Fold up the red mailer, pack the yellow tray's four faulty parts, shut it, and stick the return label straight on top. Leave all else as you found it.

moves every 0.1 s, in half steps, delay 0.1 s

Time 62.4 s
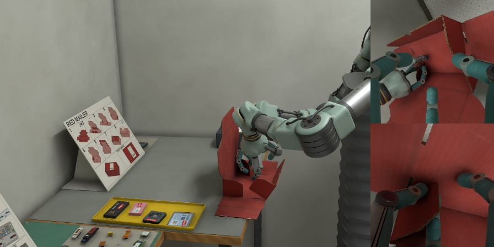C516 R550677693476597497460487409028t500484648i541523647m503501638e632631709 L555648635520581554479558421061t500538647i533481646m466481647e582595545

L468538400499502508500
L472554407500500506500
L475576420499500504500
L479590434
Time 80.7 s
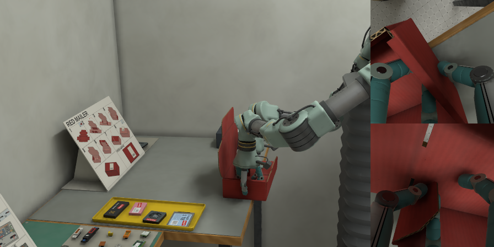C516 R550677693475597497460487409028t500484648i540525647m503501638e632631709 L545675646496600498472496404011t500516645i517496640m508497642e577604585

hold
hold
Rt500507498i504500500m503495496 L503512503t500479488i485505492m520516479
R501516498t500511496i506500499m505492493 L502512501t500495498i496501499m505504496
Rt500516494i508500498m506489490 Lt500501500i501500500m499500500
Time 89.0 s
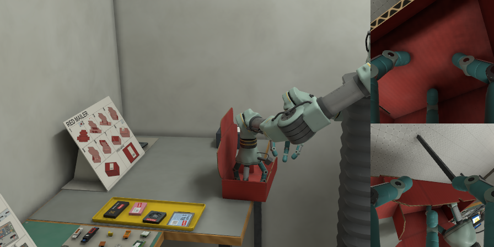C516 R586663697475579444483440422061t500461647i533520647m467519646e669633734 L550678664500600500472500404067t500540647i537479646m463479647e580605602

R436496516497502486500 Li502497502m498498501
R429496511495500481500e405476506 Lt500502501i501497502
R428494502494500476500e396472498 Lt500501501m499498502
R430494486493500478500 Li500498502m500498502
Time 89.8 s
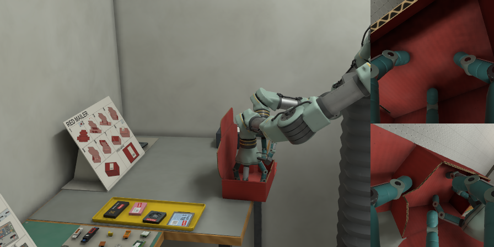C516 R564663692491579440471440425062t500461647i533520647m467519646e639626731 L550678664500600501472501404067t500541647i537479647m464479647e580605602

R493496429t500501499e484514459 Lt500499500i496499501m502500500
R507498432t500502499e497518463 Lt500498500i495500501m503500500
R517500444
R521500457 Lt500497499i494500500m504501500
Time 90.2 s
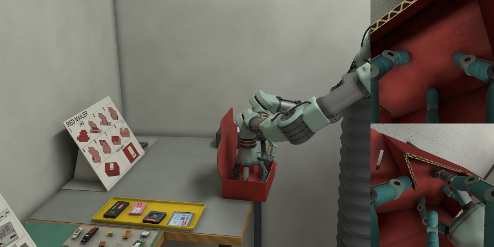C516 R564662680491580440471440425062t500461646i533520647m467519646e638628725 L550678664500600501471501404067t500541647i537479647m464479647e579605602

R525500464t500502500 Li493501500
R520500476 Lt500497499m505501500
R511500487 Lt500498500i492501500m506501500
hold
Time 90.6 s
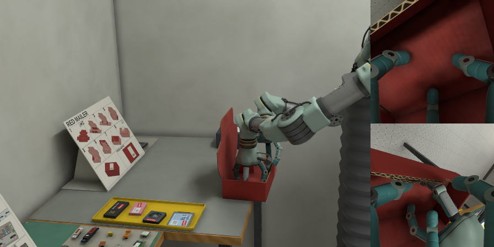C516 R568663675490579440471440425061t500462646i533520647m467519646e641630723 L550678664500600501471501404065t500538646i537480647m464480647e580605602

Li491501500m507501500
Li490501500m507501500
Rt500500501
R496490505t500499501 Li489502500m506502500
R489476517
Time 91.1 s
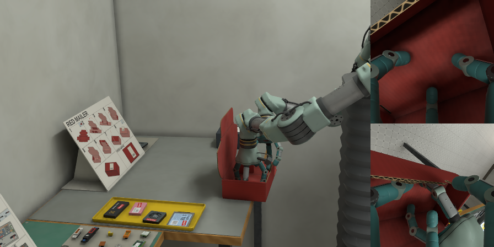C516 R568662675491579440471440425061t500462647i533520647m467519646e641630724 L550678664500600501471501404062t500538646i536480647m467480647e580605602

R484462541 Li488502499
R484452563502500501500
R500460584503500503500e502472555 Lt500500501i489502499
R526478594506500507500e531484557 Lm503502500
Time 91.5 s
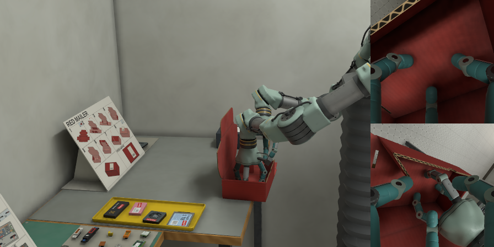C516 R565655686490580441472441425061t500462647i533520647m467519646e638625732 L550678664500600501471501404057t500537646i529481646m468480646e580605602

R545496599506500507500e557492557 Li496501500
R553502602508500507500e566492558 Lt500501500i498501500m502502500
R553510602508500507500e566490551 Li500500501
R551522601506498507500e564494540 Lt500501500i501500501
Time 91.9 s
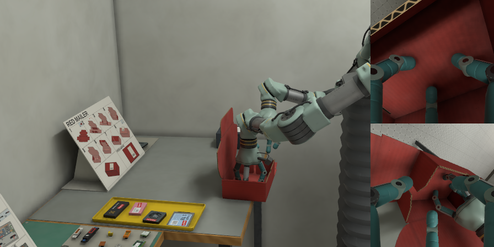C516 R574655705486582444474443422061t500462647i533520647m467519646e650624742 L550678665499600500472500404056t500538646i527482646m468481646e580605602

R545540595505498504500e557500524 Li502499501m501502500
R536560585e545506507 Li503499501
R528576571504500501500e530514490 Li505499501m500502500
R519586557 Lt500501501i506499502
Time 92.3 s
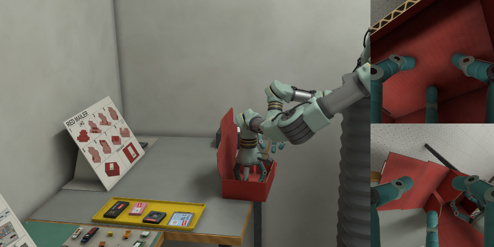C516 R581666722484583446476444421061t500462647i533520647m467519646e660624745 L550679665499600500472500404056t500538646i527482646m468481646e580605602

R512584535 Li507498502m500502501
R506574513 Li508498502m499502501
R501550498 Li509498502
R498524493 Lt500502501i510498502
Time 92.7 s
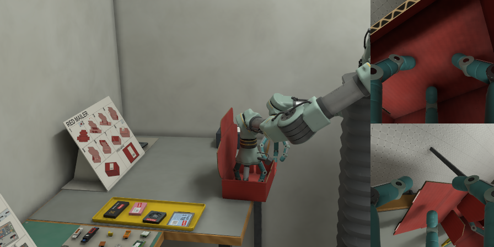C516 R583680726484583446477444421061t500462647i533520647m467519646e660628740 L550679665499600500472500404056t500538646i528482646m468481646e580605602

R500506496 Li511497502m498502501
Li511497502
Li511497502m497502501
Li511497502
hold
Li510497502m496502501
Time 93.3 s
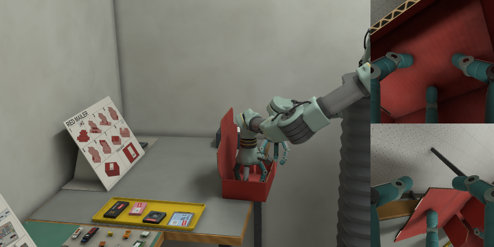C516 R583681726484583447476444420061t500462647i533520647m467519646e660628740 L550678665500600500472500404060t500538646i533481646m468481646e580605602

hold
hold
R495498481 Lt500503501m496502501
R490496466 Li506498502
R489486461 Lm496501501
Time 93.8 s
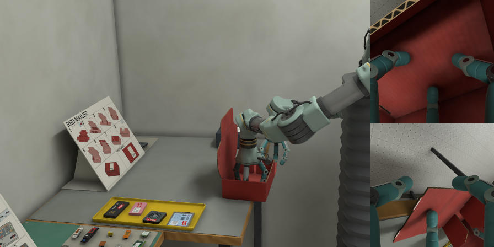C516 R582681723484583447476444420061t500462647i533520647m467519646e659629739 L550678665500600500472500404063t500538647i537479646m467482646e580605602

R491472473e493502495 Li504499502m497500501
R496458483e496496505 Li502500502
R497450490 Li501500502m498499501
R496440488503500499500t500500499 Li500501502
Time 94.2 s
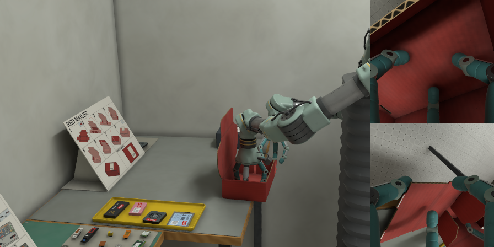C516 R581674720484583447476444420061t500461647i533520647m467519646e659628739 L550678665500600501471501404064t500538647i538479647m466483647e580605602

R493430480 Li499501502m498498501
R489424472505500498500 Li498501502
R488426465508500497500 Li498501501
R484428459510500497500e464478516 Li497502501m499497501
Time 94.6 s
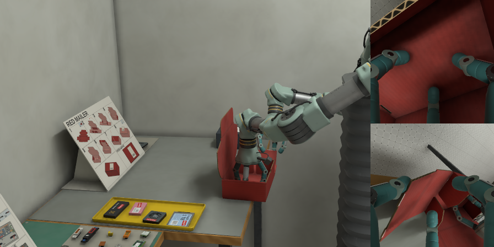C516 R579662715485585450476447419062t500460646i533520647m467519646e657624745 L550678665501600501471501404064t500539647i537479647m466483647e580605602

R482434452510500497500t500502500 Li496502501
R479438445510500497500 Li495502501m499496501
R479444438510500497500
R477454433510500497500 Li494503500
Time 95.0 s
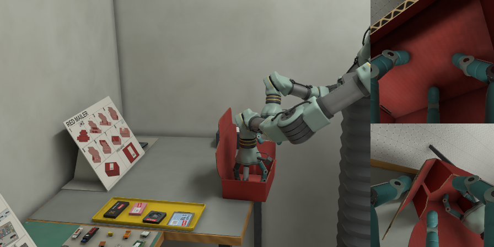C516 R575650706486588455474453415062t500461647i533520647m467519646e649620746 L550678665501600501471501404064t500539647i537479647m466483647e580605602

R476462430508500497500e437488480 Li493503500m500495501
R475472432508500497500t500502499 Li492504500
R479480438508498497500
R487488461t500502500 Lt500502500i491504499m500495500
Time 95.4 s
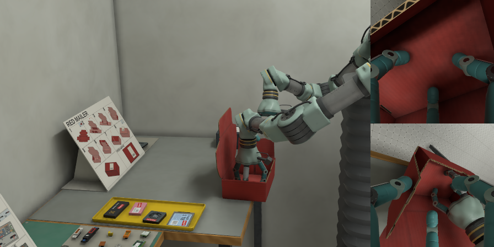C516 R571645694488591460474459413061t500461646i533520647m467519646e638618743 L550678665501600501471501404064t500539647i537479647m466481647e579605602

R495494481t500502500 Li490504499
Li489505499m501496500
hold
Li488505499m501498501
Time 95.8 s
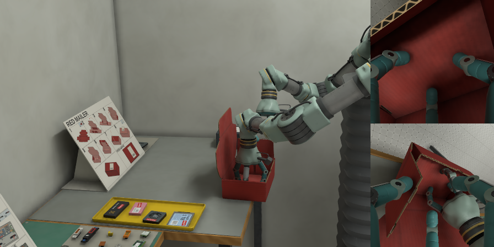C516 R570645692489591461474460412061t500462646i533520647m467519646e636617742 L550678665501600501471501404063t500539646i534481647m466479646e580605602

Lm501499501
Lt500501501
R500498496t500501500 Li496501500m501500501
R500500496 Lt500501501i498500500m501501501
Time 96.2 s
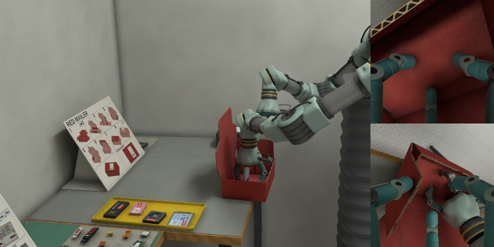C516 R570645692489591461474459412061t500462646i533520647m467519646e636617742 L550678665499600501472500404058t500539646i528483646m466478646e580605602

Li500499500
Li501499500m501502501
Lt500501501i502499501m501503501
Li503499501
Li504498501m501504501
R503502508497500501500 Li505497501
R511510528495502502500 Li505497501m500505501
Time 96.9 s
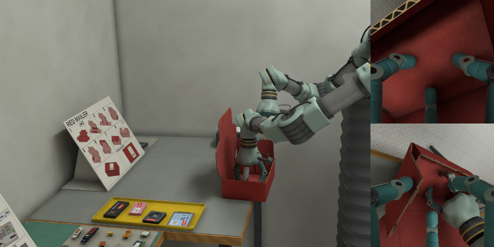C516 R570645692489591461474459413061t500462646i533520647m467519646e636617742 L550678665499600500471500404058t500539647i529483646m468478647e580605602

R519518557495502502500t500500501e547510518 Li506497501
R523526584495500502500e556508526 Li506497501m499506500
R518524603500500500500e548496531 Li506497501
R507518614510500497500e524480537 Lt500500501i506497501m499507500
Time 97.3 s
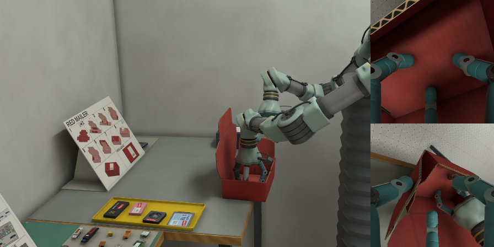C516 R574649706487590458474456414061t500462647i533520647m467519646e646619747 L550678665499600500471500404059t500539647i531481646m467480646e580605602

R497514617517500496500t500500499e506472534 Lt500500501m499505501
R494518616517500496500e501476526 Lt500501500i506497502
R498534611512500496500e503488514 Lt500501500
R502550606e507500503
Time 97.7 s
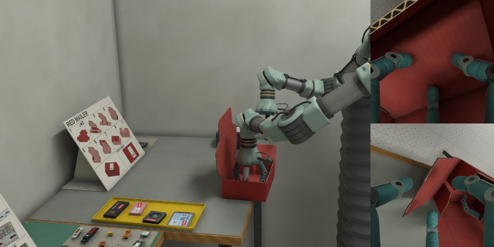C516 R573653728490593466473464410061t500462647i533520647m467519646e648614752 L550678665499600500472500404059t500538647i533481646m467483646e580605602

R504568583e505516487 Li506497502m499502501
R502584550e499528470 Lm499501501
R498590510e493536457 Lm499500501
R493588480e489538451 Lm499499501
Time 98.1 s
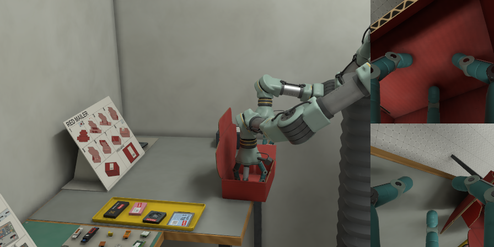C516 R574668740490594466473465410061t500462646i533520647m467519646e649618748 L550678665499600501472500404059t500538646i533481646m467484646e580605602

R490564466e487530456 Lm499498501
R489530461 Li507497502
R490486464 Lm499497501
R491454462t500499501
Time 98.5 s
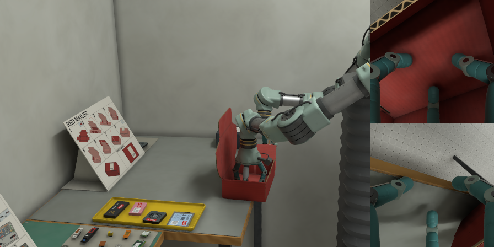C516 R572676734490594467473466410061t500462646i533520647m467519646e647622742 L550678664499600501472501404059t500538646i533480646m467483646e580605602

R489430461 Li507498503m499497501
R488424454 Lm499496501
R485428445 Lt500502501
R482432442e468484500 Lm499495501
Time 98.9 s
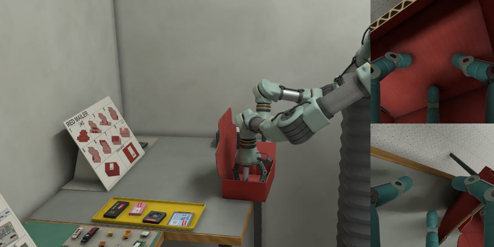C516 R570663726490594467473466410061t500462647i533520647m467519646e645619745 L550678664500600501472501404059t500538646i533480646m467483646e580605602

R480440436e462488494 Li508498502
R478450429e460490487 Lm498495501
R479470427e462498477 Lt500503501
R479494427
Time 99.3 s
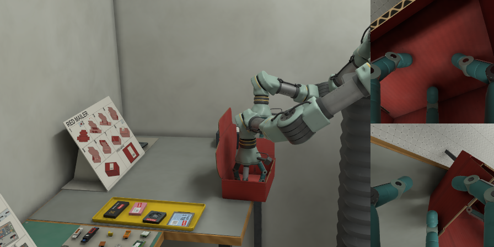C516 R566654714490594467473466410061t500462647i533519647m467519646e638618743 L550678664500600501472501404060t500538647i533480647m467481647e579605602

R482518435503500499500 Li508499502m498496501
R487530450505500498500
R491526467507500498500
hold
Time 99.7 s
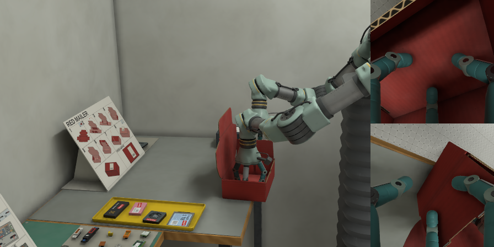C516 R563658704491595470473468409061t500462647i533519646m467519646e635620737 L550678664500600501472501404061t500538647i533481647m466480647e579605602

R498504493 Lt500503500
Li509498502m499498501
Lt500503500
Rm500501501
R500498494
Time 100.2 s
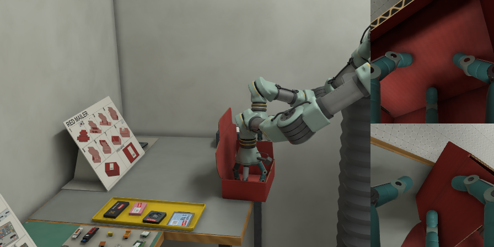C516 R563659704491595470473469409061t500462647i533519646m467519646e634621736 L550678665500600501472501404062t500540646i533481647m466480647e580605602

R497498486503500499500 Lm499499501
R495498479504500500500 Lt500501501
R495496474506500500500
R496496473506500502500i500502501m499503500 Lt500500501m499499501
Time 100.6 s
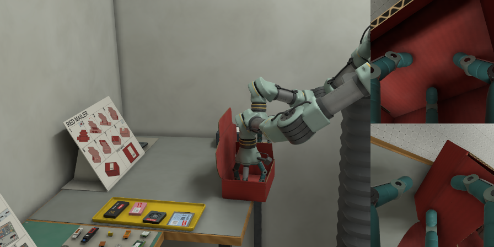C516 R562659702491596473473471408059t500462647i533516646m467516647e633620735 L550678665500600501472501404062t500540647i533481647m466480647e579605602

R494498470506500502500i500504501m499505500 Lm499500501
R493498467504500501500m499507500
R492498465504500500500i501507501e484506475
R493498467i502508502m499508501 Lt500499500
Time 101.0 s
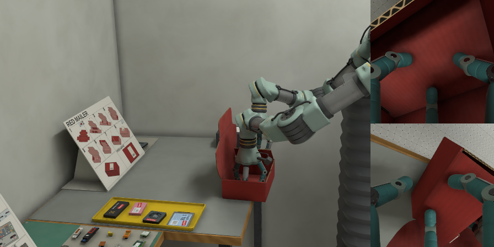C516 R561659698490597476473474407058t500462647i532514646m467517646e631621732 L550678665500600500472500404062t500540647i533481647m466480647e579605602

R497500475504500501500i502509502m499507501 Lm500501500
R498506484504500501500i502509501
R499512491i502508501m500498500
R500516496503500499500m500496500 Lt500499500i509498502
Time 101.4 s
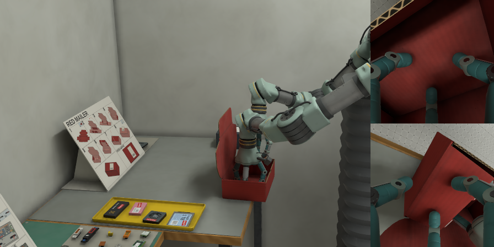C516 R560659695490597478473476407063t500462647i532521647m466523647e630622730 L550678664500600501472501404062t500539647i533481647m466479647e579605602

R501518496 Lm500502500
R501520496503500499500i503503500
R501520496504500500500 Lm500503501
R501518496i503501500
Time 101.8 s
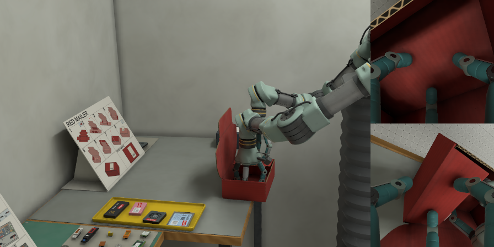C516 R560663695491597479473477406063t500462647i533523646m466520647e630623728 L550678664500600501472501404062t500539647i533481647m466479647e579605602

R501518496504500500500
R501516496i502499501 Lt500498500m500503500
Ri502498501 Lm500504500
Ri501497501m500499500
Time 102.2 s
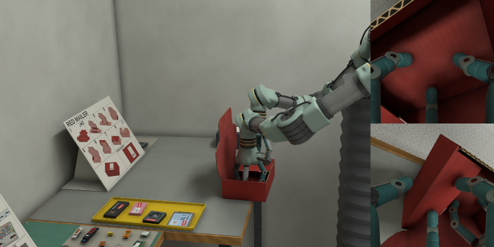C516 R560665694491598480473479406064t500462647i534524647m467520647e631623727 L550678664500600501472501404062t500539647i533480647m466480647e579605602

Ri501496500
Ri500495500
Ri500495500
R502508501503500499500t500506500i497495500m505497500
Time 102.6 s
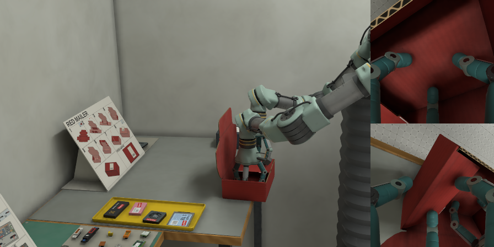C516 R560665694491598480473478406063t500462647i535523647m466519647e631623727 L550678664500600501472501404061t500539647i533480647m466482647e579605602

R501520498507500498500
R501532498510500497500t500506500i496495500
R501536496512500496500t500506500i496496500m505497500 Lm501501500
R501536496512502496500t500506500i495496500m505496500 Lt500498499
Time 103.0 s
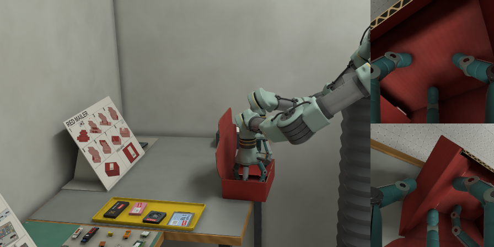C516 R560670694492598484472483405053t500469647i532520647m471518647e630624725 L550678664500600501472501404061t500539647i533480647m466482647e579605602

R501532496512502496500t500506500i495496500
R500524500511500498500t500506500i495496500m505496500 Li509499501
R502512501507500498500t500506500i495496500m505496500 Li509499502m501500500
R501502503t500501500i495496500m505496500 Lt500501501
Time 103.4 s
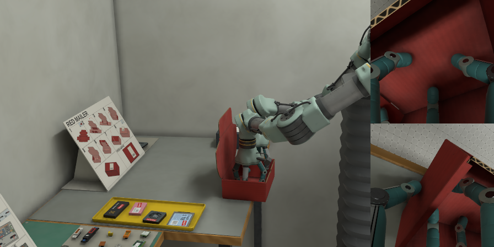C516 R560674693494599491472490405040t500476647i527516647m476516647e630625722 L549679664500600501472501404060t500537646i534481646m466482646e579605602

Ri495496499m505495499e498502493
R501496503i494496499m506495499
Ri494496499m506495499 Lt500502501m501499501
R503496503i495496499m506495499
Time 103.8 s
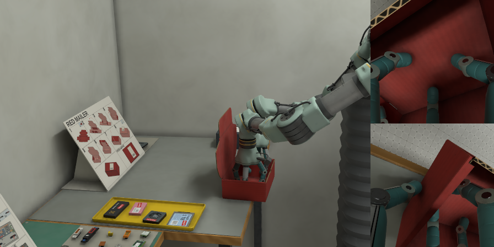C516 R560674694494599491472489405035t500475647i522515647m479514648e630625722 L549678664500600501472501404060t500537646i534480646m467482646e579605602

Ri495496499m506495499 Lt500503501
Ri495495500m506494499
Rm506494498
Ri495495499m507494498 Lt500504501
Ri493494498m507494498
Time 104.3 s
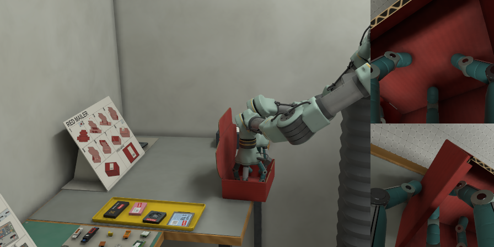C516 R560674693494599491472489405031t500475647i519513648m482513648e630625722 L549678664500600501472501404060t500537646i534480646m467482647e580605602

Lm501498500
Rm507493498 Lt500505501
Ri494494498
Rt500501499m507493498 Li508500503m501498501
Ri494494499m507493498
Ri494494499m507492498 Lt500506502
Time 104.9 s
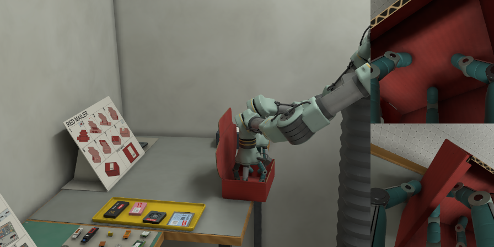C516 R560674693493599490472489405026t500474647i515512648m486512649e630625722 L550678665500600501472501404060t500538647i533481647m467481647e579605602

Ri494493499m508492498 Lt500505501
Ri493492498 Lm500498500
Ri492492498m509491497 Li508499502
Ri492492498m509491497
Ri492492498
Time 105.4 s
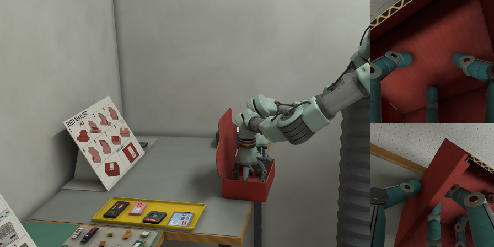C516 R560674693493599490472489405022t500474647i512510649m489510650e630625722 L550678665500600501472501404061t500539647i533481647m467481647e579605602

Rt500508497i488490492m513489492
Rt500521491i473481478m528480477
Rt500533481i462474460m538473459 Li509499501
Rt500535478i463473457m538472455
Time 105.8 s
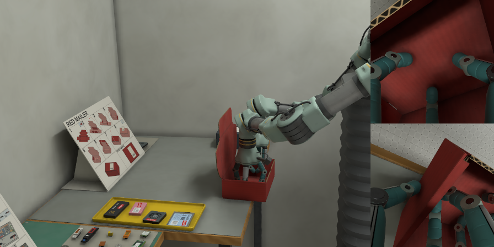C516 R560674693493599490472489405014t500475646i506509647m495509648e630625722 L550678665501600501472501404061t500539647i533481647m467481647e579605602

Rt500534479i464474459m537473457 Lt500503500
Rt500530481i465480463m537479460 Lt500503501
Lm499498501
R500494500499500502500 Li506499502
